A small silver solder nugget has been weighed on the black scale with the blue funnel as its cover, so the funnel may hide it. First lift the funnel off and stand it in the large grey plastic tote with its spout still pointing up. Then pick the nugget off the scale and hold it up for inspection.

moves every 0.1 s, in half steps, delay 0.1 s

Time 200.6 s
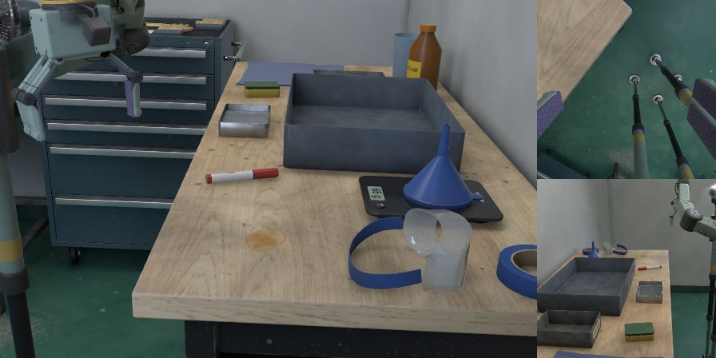C521 R443559447507600499421505439120e437539528

hold
R511500505498498498500e498492514
R530502516497494494500e494480532
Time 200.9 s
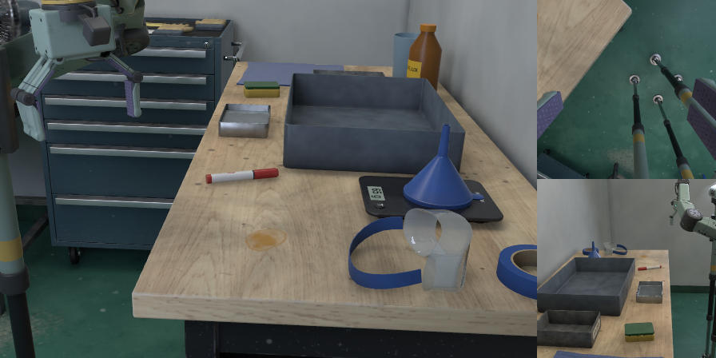C521 R444559447507600499421505439120e437539528

R553502528493490489500e494484550
R576502539490488485500
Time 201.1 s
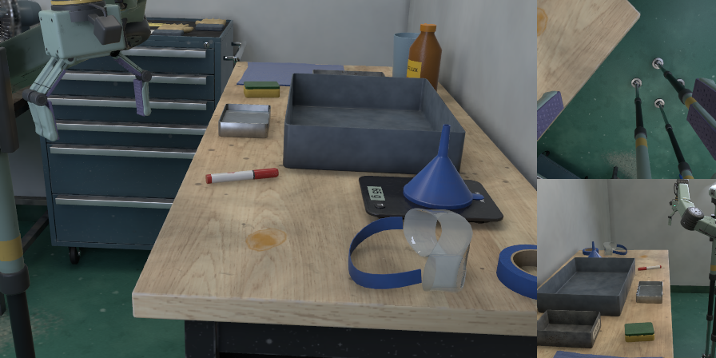C521 R448560449510599497423506437120e436537531

R591502547486484482500
R597504549486482480500
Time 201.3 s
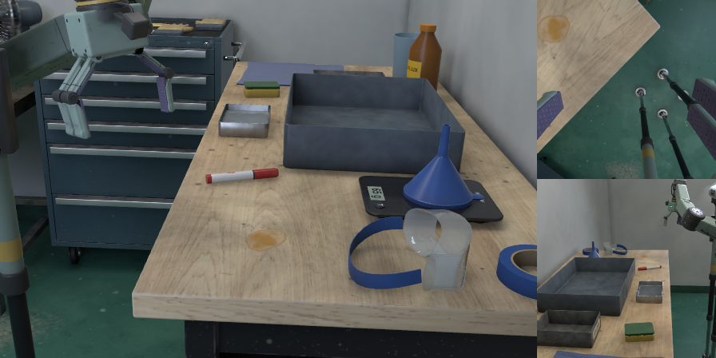C521 R457560454516598494427508433120e436537537

R597504551486484478500
R595504549486484478490
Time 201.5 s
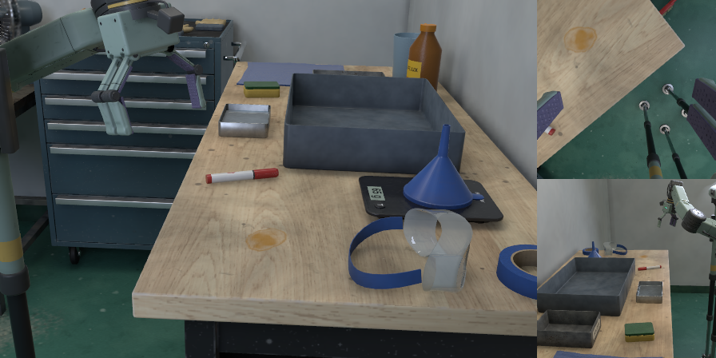C521 R468560459524596490432509427120e436537544

R595502549486482480500e500520552
R599502552486482478480e500524548
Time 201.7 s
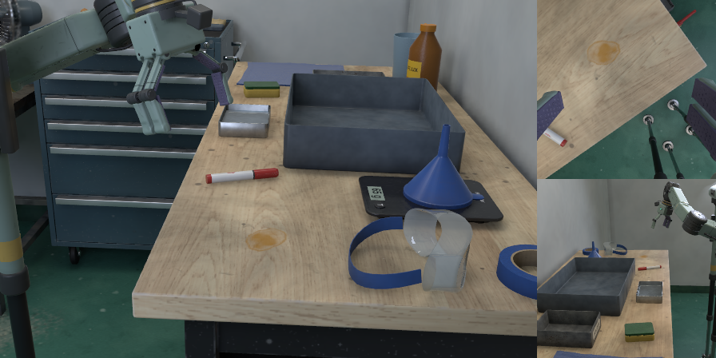C521 R478561464532594487438511423118e436539551

R597504549486482478500
R595504549486484478482
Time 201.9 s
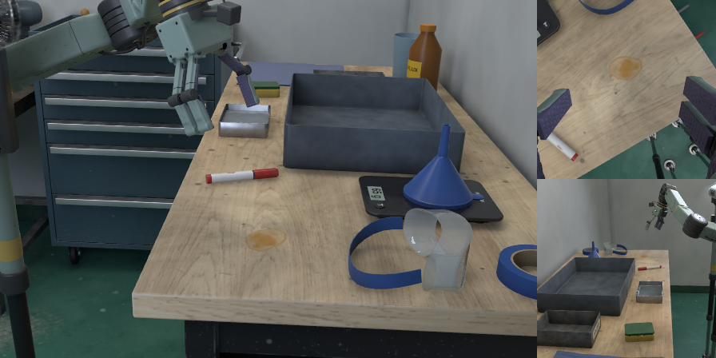C521 R489561470540590484444511418103e436541556

R597502549486484478500
R597504551486482478484
